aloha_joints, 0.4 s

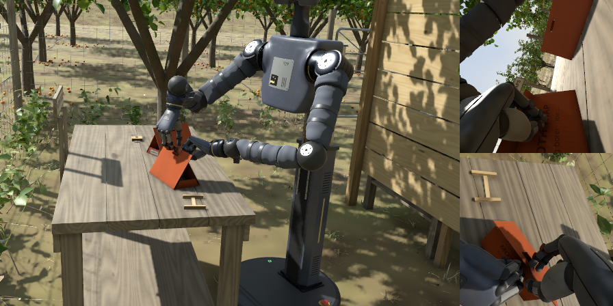R joints 40 27 -43 105 44 -100 27, 487 -123 128, -36 -12 -93, 86 35 -38, 18, tips 15 30 125, 23 63 125, 7 63 126, -10 40 66, -21 39 59. L joints 32 25 -77 100 -23 -15 25, 464 -111 73, 67 -38 -63, 3 87 -49, 0, tips 14 -42 124, 24 -48 125, 6 -50 125, -10 -43 57, -22 -42 51. Torso joints 755. Base. Camera 1237 1400 616, -52 -80 -29, -85 53 7
[0.564, 0.432, -1.344, 1.748, -0.407, -0.268, 0.430, 0.00, 0.014, -0.042, 0.124, 0.024, -0.048, 0.125, 0.006, -0.050, 0.125, -0.010, -0.043, 0.057, -0.022, -0.042, 0.051, 0.704, 0.475, -0.753, 1.826, 0.760, -1.737, 0.471, 0.19, 0.015, 0.030, 0.125, 0.023, 0.063, 0.125, 0.007, 0.063, 0.126, -0.010, 0.040, 0.066, -0.021, 0.039, 0.059, 0.755, 0.000, 0.000, 0.000]

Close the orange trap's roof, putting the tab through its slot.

[0.566, 0.467, -1.349, 1.798, -0.397, -0.287, 0.428, 0.00, 0.015, -0.041, 0.124, 0.025, -0.054, 0.126, 0.006, -0.053, 0.125, -0.010, -0.041, 0.061, -0.021, -0.040, 0.055, 0.704, 0.483, -0.750, 1.829, 0.770, -1.744, 0.465, 0.27, 0.015, 0.024, 0.125, 0.024, 0.070, 0.126, 0.007, 0.069, 0.126, -0.010, 0.040, 0.065, -0.021, 0.039, 0.059, 0.755, 0.000, 0.000, 0.000]
